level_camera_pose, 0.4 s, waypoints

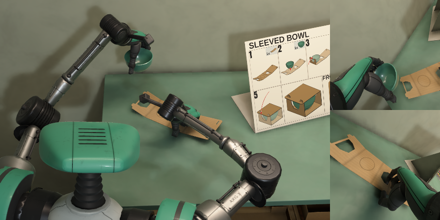R 60 1177 1165, 0 100 1, 50 -1 87, 13, tips 18 27 107, 18 64 108, 6 45 63, -10 43 56, -22 42 51. L -79 988 1294, 3 100 5, -41 6 -91, 91, tips 15 9 124, 22 -99 125, 4 -96 125, -12 -92 121, -28 -93 108. Base. Camera 1176, 0 68 73, 100 -1 0
R515794541500600501550499587013t500500500i500500500m500500500r500500500l500500500 L480747574503600505459506409091t500500500i500500500m500500500r500500500l500500500 B500500500

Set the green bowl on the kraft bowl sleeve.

R513795539500600501547500588009t500501499i500498499 L480747574503600505459506409076t501488503i499511502m500504500
